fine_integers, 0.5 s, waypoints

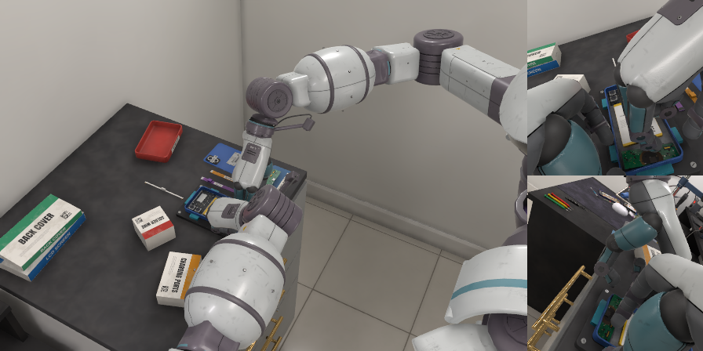R 621 -81 937, 0 3 -100, -3 100 3, 14, tips 21 35 153, 23 84 156, 9 55 93. L 614 -1 929, 1 -28 -96, -99 -10 2, 18, tips 24 -31 133, 26 -85 135, 8 -54 93. Base. Camera 218 628 1911, 32 -60 -73, -88 -47 0
62129,-8128,93743,482,-31395,-426,1437,2115,3473,15342,2255,8438,15564,881,5462,9320,61351,-87,92855,21744,-19517,2850,1784,2433,-3129,13306,2559,-8470,13524,834,-5436,9307,0,0,0

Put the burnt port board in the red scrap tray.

62185,-8395,93644,484,-31405,-802,0,2153,3534,15272,2352,7433,15367,879,5459,9327,61385,-2264,92139,21749,-19521,2851,1792,2424,-3121,13306,2546,-8541,13542,834,-5422,9249,2,-8,-2
